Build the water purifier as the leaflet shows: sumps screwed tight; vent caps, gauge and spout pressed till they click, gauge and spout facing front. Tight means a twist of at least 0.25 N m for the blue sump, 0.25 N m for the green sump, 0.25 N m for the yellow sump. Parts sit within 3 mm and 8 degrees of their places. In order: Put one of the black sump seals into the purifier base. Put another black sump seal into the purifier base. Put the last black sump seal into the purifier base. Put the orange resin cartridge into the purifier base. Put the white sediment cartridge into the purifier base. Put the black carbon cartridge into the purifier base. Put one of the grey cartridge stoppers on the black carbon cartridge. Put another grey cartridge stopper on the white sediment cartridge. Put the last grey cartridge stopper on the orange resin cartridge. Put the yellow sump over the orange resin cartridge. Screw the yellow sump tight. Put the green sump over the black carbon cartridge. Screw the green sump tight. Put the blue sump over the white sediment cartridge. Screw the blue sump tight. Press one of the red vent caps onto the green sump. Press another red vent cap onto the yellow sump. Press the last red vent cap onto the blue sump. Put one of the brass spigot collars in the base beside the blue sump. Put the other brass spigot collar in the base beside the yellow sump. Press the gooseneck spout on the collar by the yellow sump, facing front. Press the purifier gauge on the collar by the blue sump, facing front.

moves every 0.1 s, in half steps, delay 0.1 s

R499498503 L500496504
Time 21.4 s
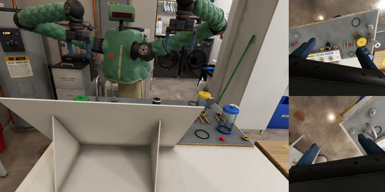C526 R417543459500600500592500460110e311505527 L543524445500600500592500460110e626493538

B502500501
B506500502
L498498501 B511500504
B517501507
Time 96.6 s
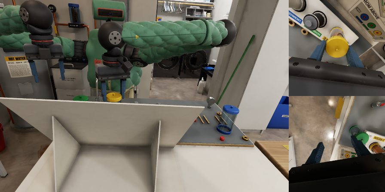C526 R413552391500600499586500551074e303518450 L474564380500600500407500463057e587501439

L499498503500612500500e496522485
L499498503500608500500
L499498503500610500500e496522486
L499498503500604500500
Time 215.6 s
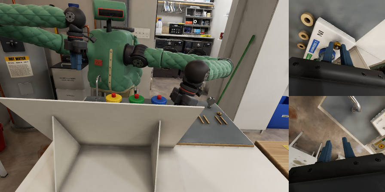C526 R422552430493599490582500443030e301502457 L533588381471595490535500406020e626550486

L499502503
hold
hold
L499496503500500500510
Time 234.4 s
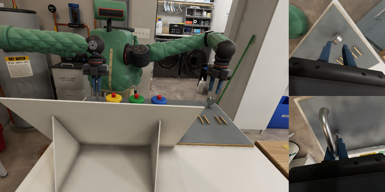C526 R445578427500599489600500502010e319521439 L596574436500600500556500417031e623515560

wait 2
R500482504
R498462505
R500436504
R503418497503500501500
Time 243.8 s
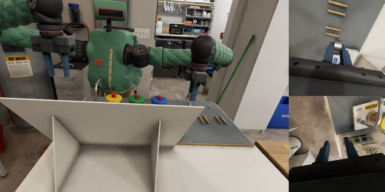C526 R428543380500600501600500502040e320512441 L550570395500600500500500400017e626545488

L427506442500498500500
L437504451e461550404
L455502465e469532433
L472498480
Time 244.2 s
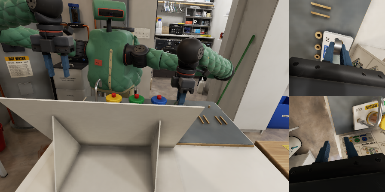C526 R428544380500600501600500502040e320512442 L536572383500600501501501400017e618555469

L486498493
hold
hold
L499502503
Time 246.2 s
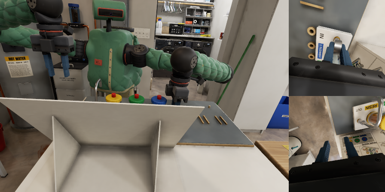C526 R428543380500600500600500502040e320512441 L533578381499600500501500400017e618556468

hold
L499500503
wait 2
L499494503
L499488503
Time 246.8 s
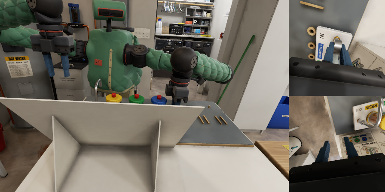C526 R428543380500600501600500502040e320512441 L533578381499600500501500400017e618556468

hold
L499486503
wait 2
L499488503
L499490503
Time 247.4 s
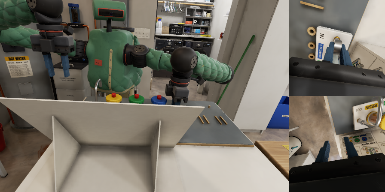C526 R428543380500600501600500502040e320511442 L533578381499600500501500400017e618556468

hold
hold
L499492503499500498511
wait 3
L499496503
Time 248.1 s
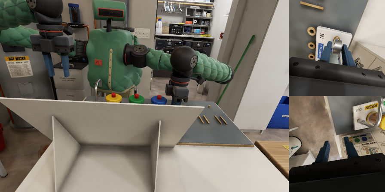C526 R428543380500600501600500502040e320511442 L533578381500600500501500400028e618556468

hold
L499490503
L499474503
L502450504498498501500
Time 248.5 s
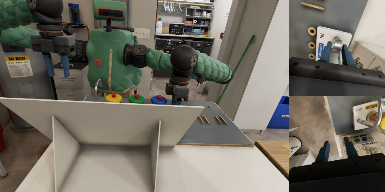C526 R428543380500600501600500502040e320512442 L534575381500600500501500400028e618556468

L508426503498494501500
L530422504496488500500
L561436506491482499500
L586456509489478500512
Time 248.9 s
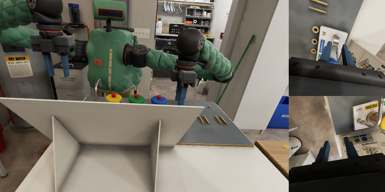C526 R428543380500600501600500502040e320511442 L539563381500600497508497400028e618555467

L593476510488478503500
L588488508490480502500
L579492505492484501500
L559494505494488501500
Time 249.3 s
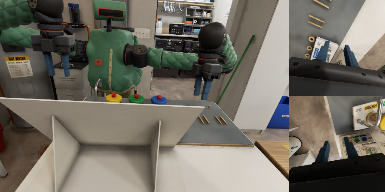C526 R428543380500600500600500502040e320511442 L558558382499599489523490403040e625546485

L539496505
L519496505497498499500
L508496503
hold
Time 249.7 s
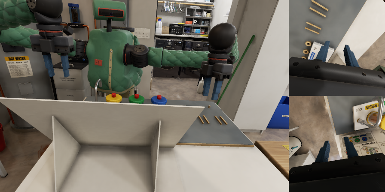C526 R428543380500600501600500502040e320512442 L566558383500599487527487405040e627542493

hold
hold
hold
hold
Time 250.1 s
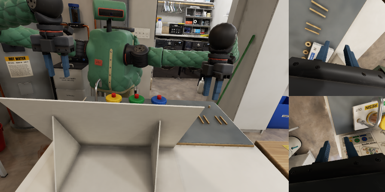C526 R428543380500600501600500502040e320512442 L566558383500599487527487405040e627542494

hold
hold
hold
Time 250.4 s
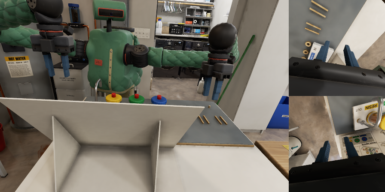C526 R428543380500600501600500502040e320512442 L566558383500599487527487405040e627542494

hold
hold
hold
hold
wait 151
done
